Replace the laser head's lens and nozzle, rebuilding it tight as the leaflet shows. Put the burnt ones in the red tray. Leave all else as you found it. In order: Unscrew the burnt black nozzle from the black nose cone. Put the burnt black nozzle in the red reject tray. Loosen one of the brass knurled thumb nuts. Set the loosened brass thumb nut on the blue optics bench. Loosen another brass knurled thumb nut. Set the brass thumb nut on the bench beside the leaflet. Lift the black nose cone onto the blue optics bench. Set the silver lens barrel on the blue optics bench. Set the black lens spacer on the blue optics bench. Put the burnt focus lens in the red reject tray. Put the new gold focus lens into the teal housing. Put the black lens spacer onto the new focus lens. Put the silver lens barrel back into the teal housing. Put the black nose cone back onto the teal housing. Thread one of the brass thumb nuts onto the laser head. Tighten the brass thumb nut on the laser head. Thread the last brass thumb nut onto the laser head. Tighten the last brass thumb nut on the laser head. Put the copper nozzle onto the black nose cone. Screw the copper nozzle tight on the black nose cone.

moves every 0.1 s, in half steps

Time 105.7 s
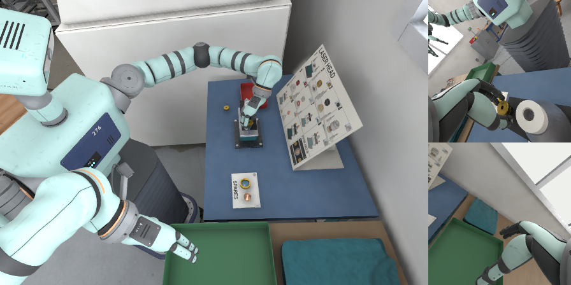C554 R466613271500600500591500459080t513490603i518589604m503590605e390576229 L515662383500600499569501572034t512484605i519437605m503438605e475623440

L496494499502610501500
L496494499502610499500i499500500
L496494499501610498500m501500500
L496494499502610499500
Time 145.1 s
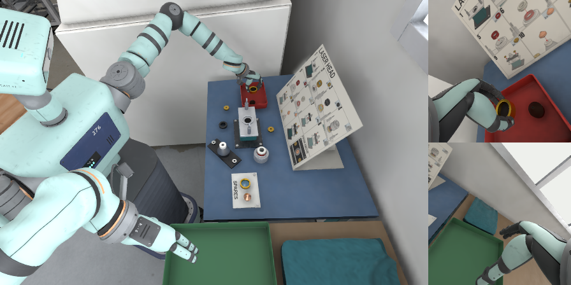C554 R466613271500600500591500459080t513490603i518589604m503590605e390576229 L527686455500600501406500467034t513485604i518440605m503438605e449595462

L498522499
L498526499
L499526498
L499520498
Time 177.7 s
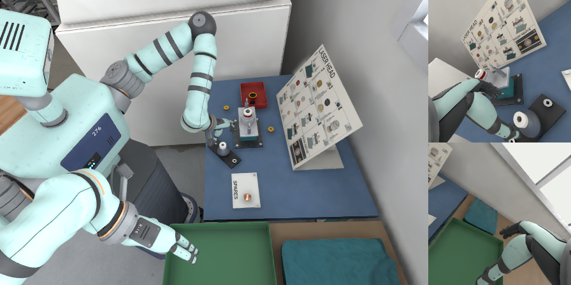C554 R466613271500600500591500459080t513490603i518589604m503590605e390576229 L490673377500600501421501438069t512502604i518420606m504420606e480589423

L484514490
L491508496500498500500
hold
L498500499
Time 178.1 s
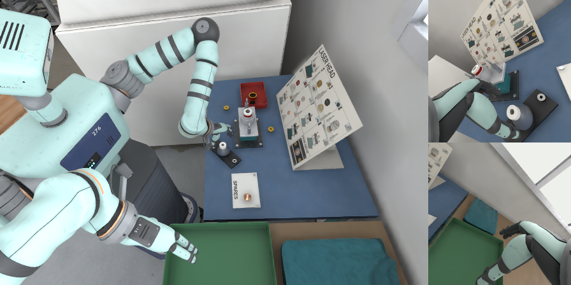C554 R466613271500600500591500459080t513490603i518589604m503590605e390576229 L488676375500600501422501437069t512502604i518420606m504420606e482591419

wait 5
L498498501
hold
hold
L499502502t500497500i500502500m500502500
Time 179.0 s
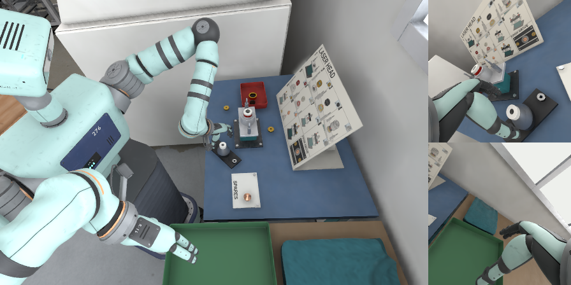C554 R466613271500600500591500459080t513490603i518589604m503590605e390576229 L488677375500600501422501437069t512502604i518420606m504420606e482591419

L499504502498500499500t500494500i500504500m500505500
L499506502i500504500
L498508499t500495500i500504500m500505500
L498508499t500495500i500504500m500505500
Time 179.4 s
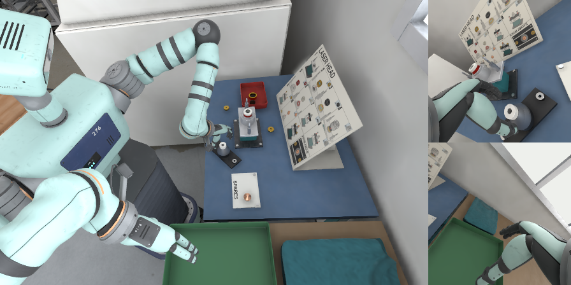C554 R466613271500600500591500459080t513490603i518589604m503590605e390576229 L488679375500600500422500437058t512496604i518425605m504425606e482593419

L498510501t500495500i500504500m500505500
L498510501t500495500i500504500m500505500
L498510499t500495500i500505500m500505500
L500508500t500495500i500504500m500505500
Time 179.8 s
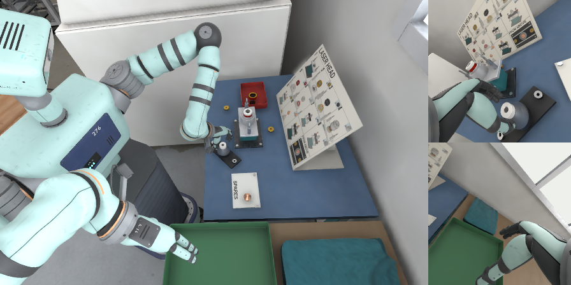C554 R466613271500600500591500459080t513490603i518589604m503590605e390576229 L488682375500600500422500437046t512490604i518431605m504432606e483595418

L498508501t500496500i500505500m500505500
L498506501t500496500i500505500m500506500
L498504499t500496500i500505500m500506500
L498502499t500496500i500505500m500506500
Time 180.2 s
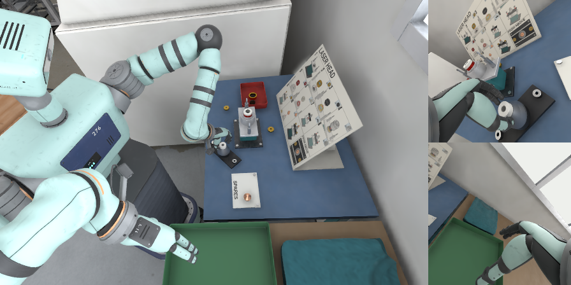C554 R466613271500600500591500459080t513490603i518589604m503590605e390576229 L488684375500600500422500437035t512485604i518436606m504439606e484596418

L498502501t500496500i500505500m500506500
Lt500496500i500506500m500506500
Lt500496500i500506500m500506500
L500498500500498500500t500496500i500506500m500506500
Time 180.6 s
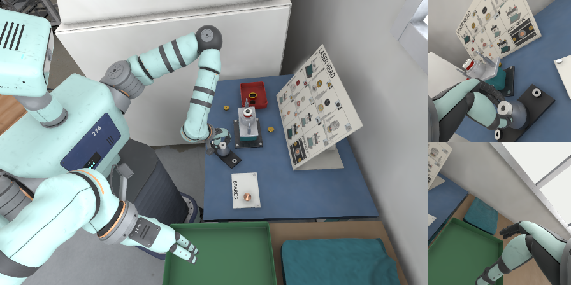C554 R466613271500600500591500459080t513490603i518589604m503590605e390576229 L488684375500600500422500437025t512481605i518443606m504445606e484596418

Lt500496500i500506500m500501499
Lt501496499i500503499m500502499
Lt502488497i499507498m500505498
L498498499500498500500t502482495i499511496m500507497
Lt502486496i499509497m500506498
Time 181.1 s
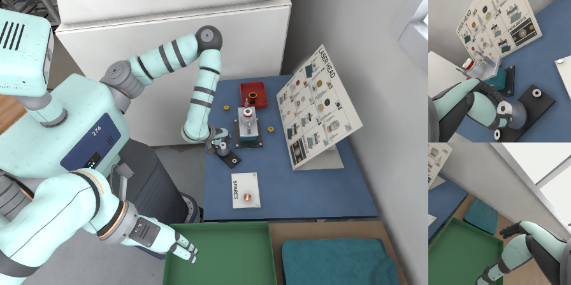C554 R466613271500600500591500459080t513490603i518589604m503590605e390576229 L489684375500600500423500436022t512480604i518445605m503446606e484597417

Lt501485496i500510497m500507498
Li500509497
L498496501500498500500
hold
L498494499
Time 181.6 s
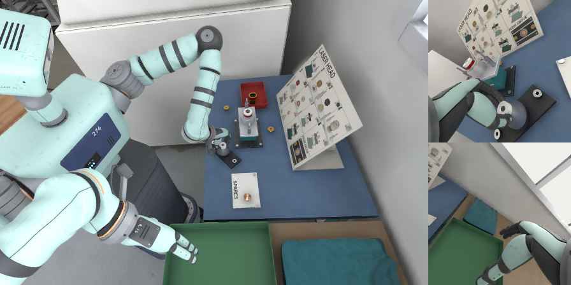C554 R466613271500600500591500459080t513490603i518589604m503590605e390576229 L489684375500600500424500435021t512480604i518445605m503446606e484597417

L498490499
L498484499t502484496i499510497
L498478501t502482495i499511497m501507497
L498464501500502500500t502480494i499512496
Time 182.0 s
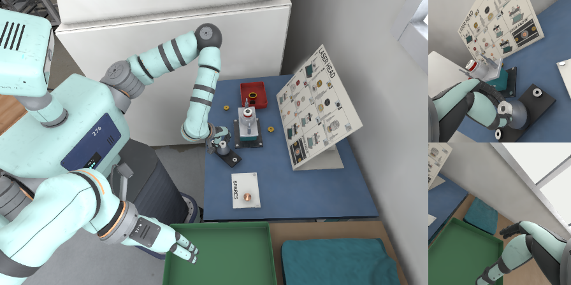C554 R466613271500600500591500459080t513490603i518589604m503590605e390576229 L489681375500600500424500435021t513480604i518445605m503447606e483595418

L501448504t502479494i499513496m501508497
L508432510500506500500
L516420517500510500500
L521416522500514500500
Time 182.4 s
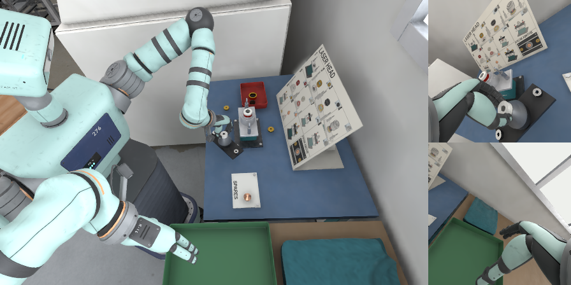C554 R466613271500600500591500459080t513490603i518589604m503590605e390576229 L491666378499600500420500440021t513479604i517445605m503447606e478586426

L524418525500518500500
L528420528500520500500
L532422529501524498500
L535428532501528498500
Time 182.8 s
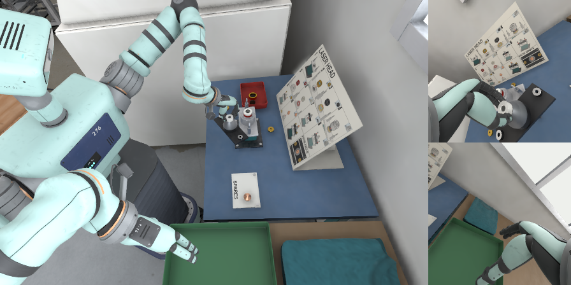C554 R466613271500600500591500459080t513490603i518589604m503590605e390576229 L498650384500600500411499455021t513479604i517445605m503447606e466581441

L538436535501532498500
L539456539502534501500
L541474540502534501500
L541488540500534500500
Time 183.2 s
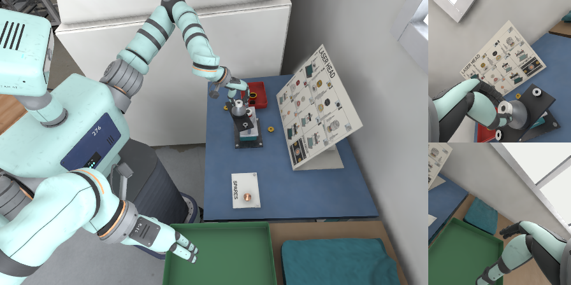C554 R466613271500600500591500459080t513490603i518589604m503590605e390576229 L508642393499600500402499479021t513479604i517445605m503447606e455585454

L538494537501534498500
L531498531501528498500
L523500523501522498500
L513500514499516498500
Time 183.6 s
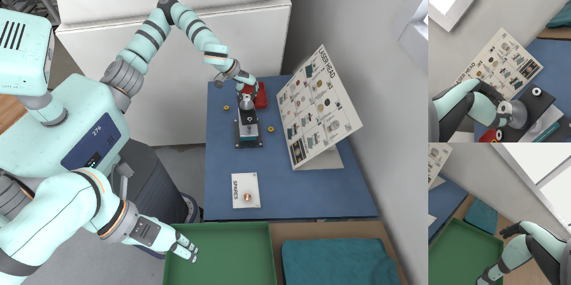C554 R466613271500600500591500459080t513490603i518589604m503590605e390576229 L515643399500600500400500499021t513479604i517445605m503447606e449589460

L506498508498508499500
L501496502500504500500
hold
L496494499
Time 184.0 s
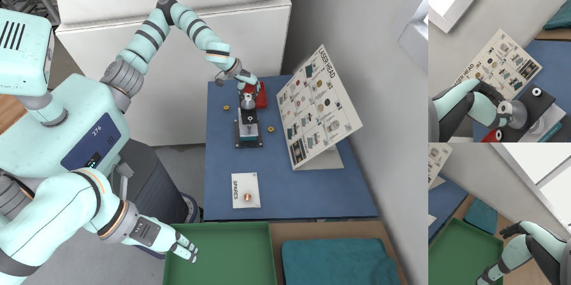C554 R466613271500600500591500459080t513490603i518589604m503590605e390576229 L516644400500600500400500502021t513479604i517445605m503447606e448589461

hold
hold
Lt501480494
hold
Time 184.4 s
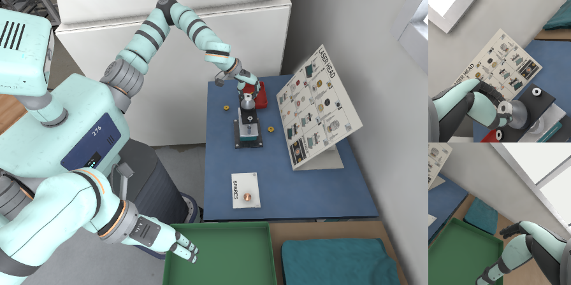C554 R466613271500600500591500459080t513490603i518589604m503590605e390576229 L516644400500600500400500502021t512479604i517445605m503447606e448589461

L495494497
hold
hold
hold
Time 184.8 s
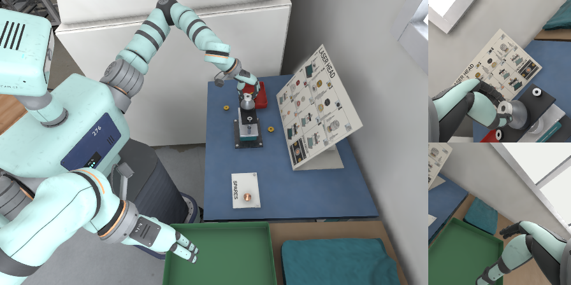C554 R466613271500600500591500459080t513490603i518589604m503590605e390576229 L516644400500600500400500502021t512479604i517445605m503447606e448589461

hold
L498496499500502500500
L500498500
L500496500500502500500
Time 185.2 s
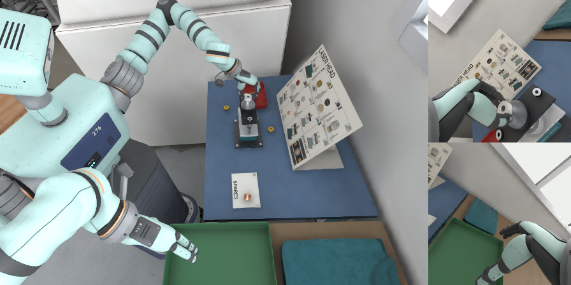C554 R466613271500600500591500459080t513490603i518589604m503590605e390576229 L516644400499600500400499503021t512479604i517445605m503447606e448589461

hold
L496494499501502498500
hold
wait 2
L498494499
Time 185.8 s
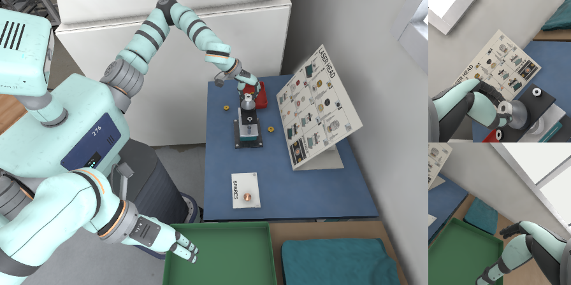C554 R466613271500600500591500459080t513490603i518589604m503590605e390576229 L516644400500600500400500504021t512479604i517445605m503447606e448589461

hold
hold
hold
L496496501
L496496501500502500500
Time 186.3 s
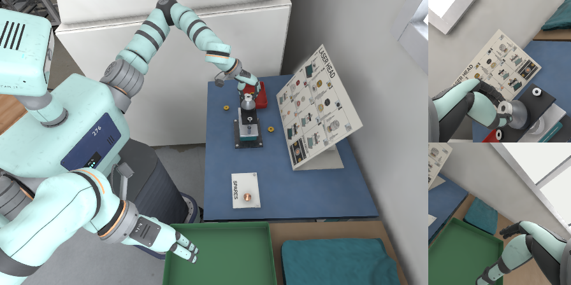C554 R466613271500600500591500459080t513490603i518589604m503590605e390576229 L516645400500600500400500504021t512479604i517445605m503447606e448589461

L496498499
L498500499
L498502499
L496504499
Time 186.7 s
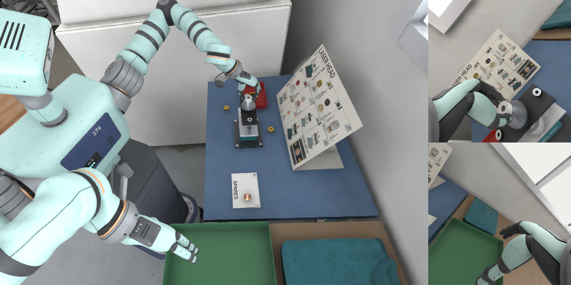C554 R466613271500600500591500459080t513490603i518589604m503590605e390576229 L516646400500600500400500505021t512479604i517445605m503447606e448590461

L495508497
L497510497
L497510497
L496512499
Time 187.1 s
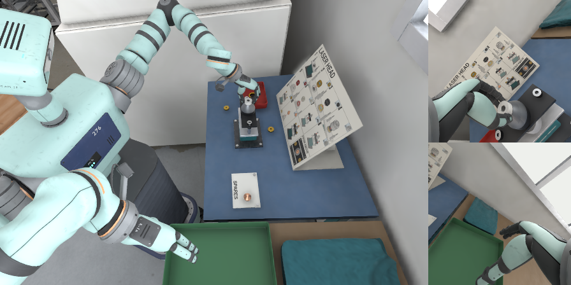C554 R466613271500600500591500459080t513490603i518589604m503590605e390576229 L516650400500600500400500505021t512479604i517445605m503447606e449590460

L496512499
L497510497
L497506497
L496502499
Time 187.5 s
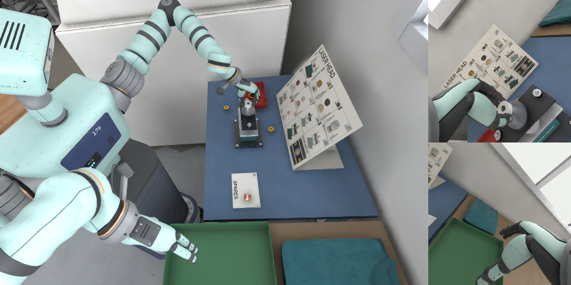C554 R466613271500600500591500459080t513490603i518589604m503590605e390576229 L516653400500600500400500505021t512479604i517445605m503447606e450590460

L496498499
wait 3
L496498499t500490497i500507498m500504498
Lt500499500i500500501m500500501
L498496499500498500500t500501500i500499500m500499500
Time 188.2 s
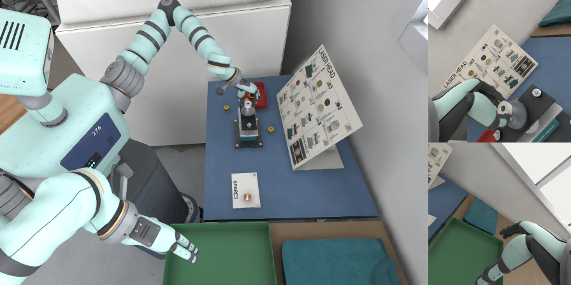C554 R466613271500600500591500459080t513490603i518589604m503590605e390576229 L516653400500600500400500505022t512480604i518444606m503446606e450590460

Lt500501500i500499500m500498500
Lt500502499i500498499m500498499
L496492499500498500500t500502500i500497500m500497500
L496476499500494500500t500507500i500492500m500490500
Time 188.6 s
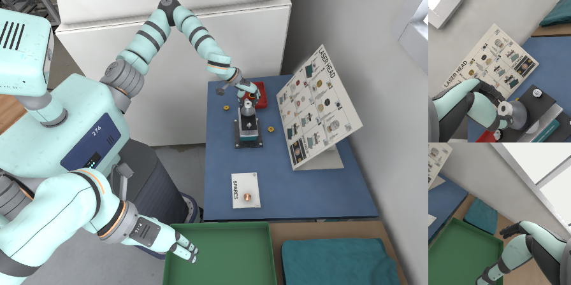C554 R466613271500600500591500459080t513490603i518589604m503590605e390576229 L516653400500600500400500503027t512483604i518442606m503444606e450590460

L495462503500486500500t501511500i500487500m500486500
L490462514500460500500t501511500i500487499m500486499
L483474525502432501500t501506500
L476496537502412501500
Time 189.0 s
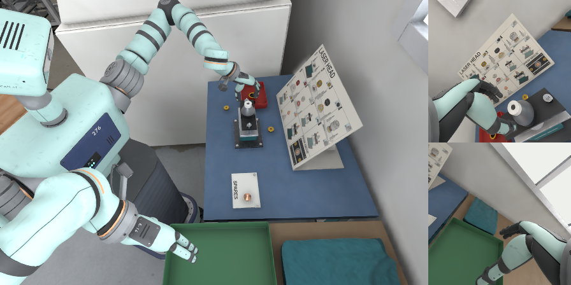C554 R466613271500600500591500459080t513490603i518589604m503590605e390576229 L514646403500600500403500474053t513494604i518428605m503428605e451588459

L471518546502400501500i500499500e532482473
L468528552502396501500e535482468
L467528553502396499500
L465532553502396501500
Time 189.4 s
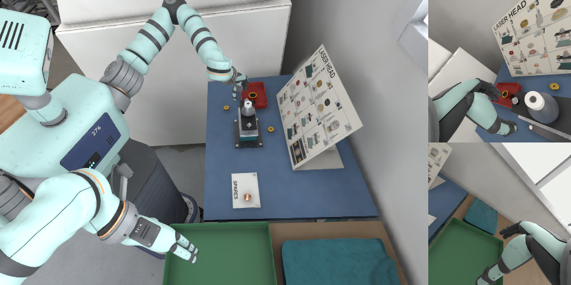C554 R466613271500600500591500459080t513490603i518589604m503590605e390576229 L508652414500600499448499414054t513494604i518427605m503427605e456586454

L467532553502396501500
L467532553502396501500
L468534552502396501500
L468542550502396501500
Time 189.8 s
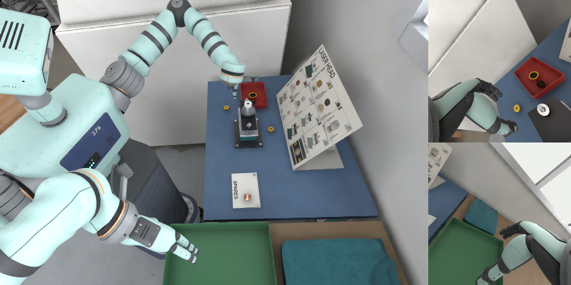C554 R466613271500600500591500459080t513490603i518589604m503590605e390576229 L501660425500600499525499403054t513494604i518427605m503427605e460588452

L471554546502396501500
L474570543502398501500
L476582537500400500500
L479580532500408500500e513530497
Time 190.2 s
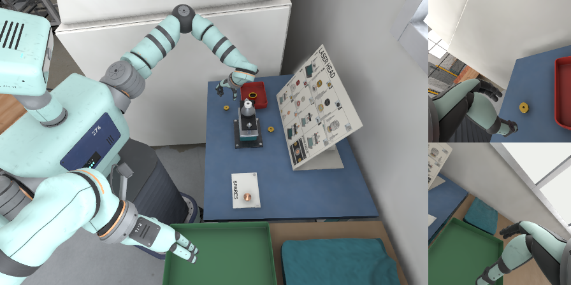C554 R466613271500600500591500459080t513490603i518589604m503590605e390576229 L496676435500600500586501449054t513494604i518427605m503427605e462595452

L483568526500422500500
L487548519501444498500
L489530512501464498500
L492516506499478498500
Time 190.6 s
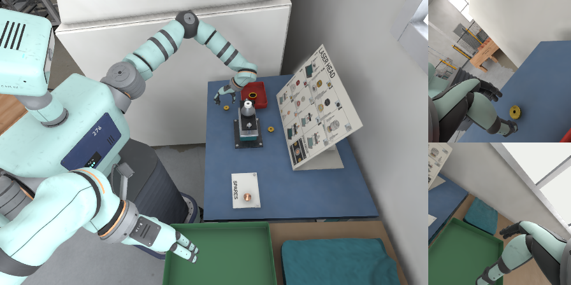C554 R466613271500600500591500459080t513490603i518589604m503590605e390576229 L493688439499600501600501492054t513494604i518427605m503427605e463599453

L495508503499486498500
hold
L496498499500498500500
L496498499
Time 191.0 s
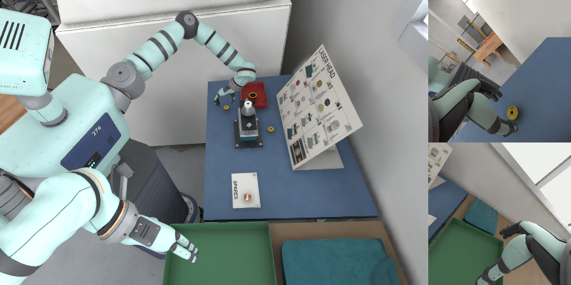C554 R466613271500600500591500459080t513490603i518589604m503590605e390576229 L493689440500600500600500499054t513494604i518427605m503427605e463600453

L498498499500502500500
hold
hold
L496502499t500496500i500504500m500503500
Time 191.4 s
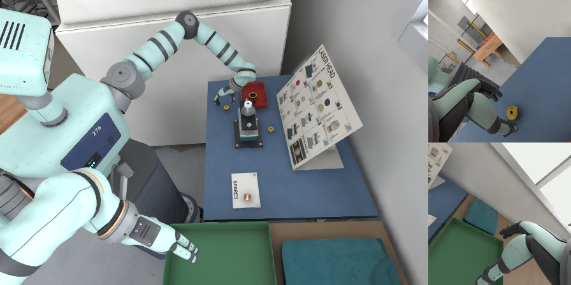C554 R466613271500600500591500459080t513490603i518589604m503590605e390576229 L493690440500600500600500498054t513494604i518427605m503427605e463600453

L496510499500502500500t500494500i500506500m500505500
L498514499500504500500m500505500
L500518500t500495500i500505500m500505500
L498518499t500496500i500505500m500505500
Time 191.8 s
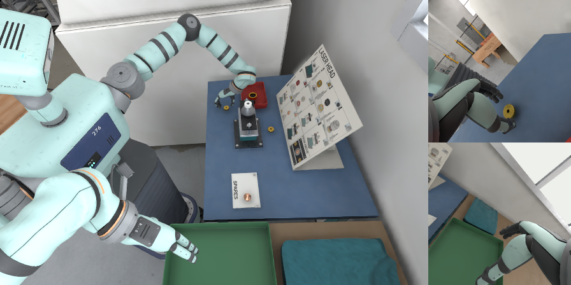C554 R466613271500600500591500459080t513490603i518589604m503590605e390576229 L493694440500600500600500497043t513488604i518433605m503432605e465602452

L498516499t499496500i500505500m500505500
L498510499t499496500i500504500m500505500
L496506499t500496500i500504500m500505500
Lt500496500i500504500m500505500
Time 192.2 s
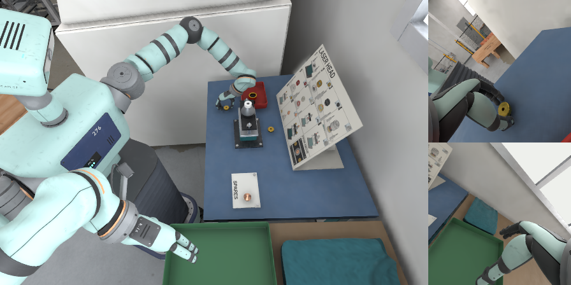C554 R466613271500600500591500459080t513490603i518589604m503590605e390576229 L493697440499600500600501497032t513484604i518439605m503439605e466604451

L498498499t500496500i500504500m500505500
Lt500496500i500504500m500505500
L498496499500498500500t500496500i500504500m500505500
Lt500501500i500504500m500505500
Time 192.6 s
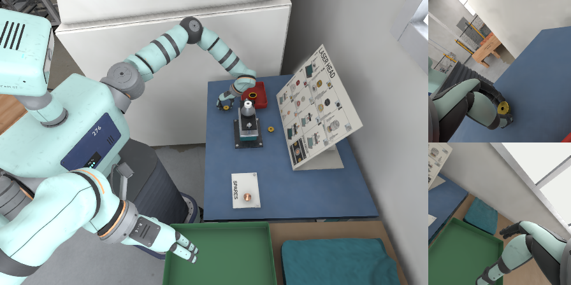C554 R466613271500600500591500459080t513490603i518589604m503590605e390576229 L493697440499600500600501497024t513480605i518443605m503444605e466604451

Lt500496499i500502499m500501499
L498496499501498498500t501489498i500504499m500502499
Lt501482495i500507497m500503498
L496490499i500508497
